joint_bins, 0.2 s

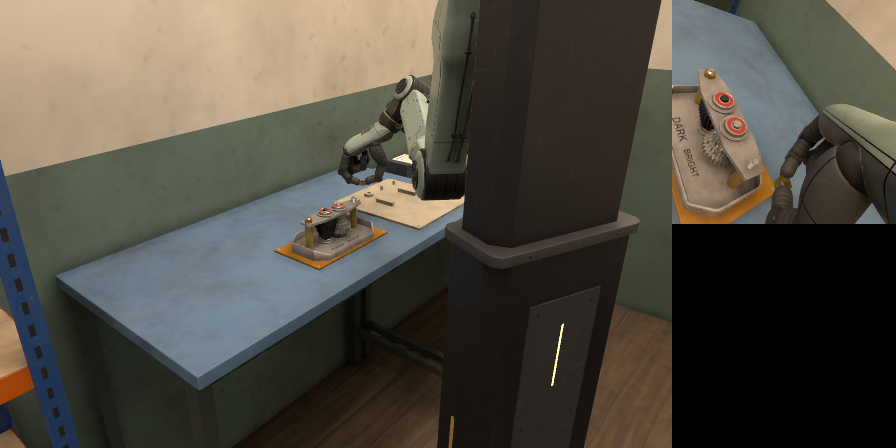R joints 22 13 100 37 -102 -69, 553 -59 111, 0 -1 -100, 54 84 0, 4, tips 22 39 129, 25 70 131, 8 54 76, -13 52 67. Torso joints 778. Base. Camera -642 552 593, 83 -37 -40, -42 -91 -2

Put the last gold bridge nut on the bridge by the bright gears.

121 126 125 130 125 116 0 128 128 128 128 128 128 128 128 128 128 128 128 128 128 128 128
